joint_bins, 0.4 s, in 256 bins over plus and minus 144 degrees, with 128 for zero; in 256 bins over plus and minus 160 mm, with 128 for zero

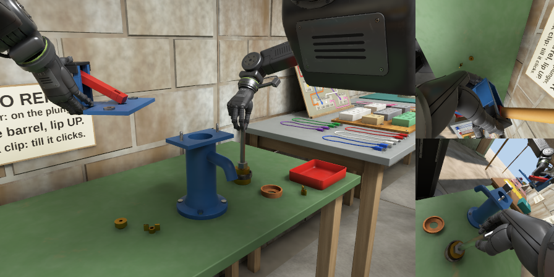R joints 77 32 -98 62 126 -69 -94, 545 -142 183, 0 0 -100, -37 93 0, 12, tips 14 27 104, 20 52 105, 5 52 104, -8 36 47, -18 35 43. L joints 98 89 -109 109 119 -37 144, 516 333 350, 75 -66 -7, 12 3 99, 81, tips 13 10 103, 19 -95 102, 4 -94 105, -9 -96 100, -24 -82 89. Torso joints 801. Base. Camera -193 462 414, 81 -52 -27, -55 -84 -2

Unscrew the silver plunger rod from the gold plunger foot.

135 138 115 150 116 160 175 47 128 127 128 128 129 128 128 128 128 128 128 128 128 128 128 128 128 128 128 128 128 128 244 128 128 128 128 128 128 128 128 128 128 128 128 128 128 128 126 128 128 128
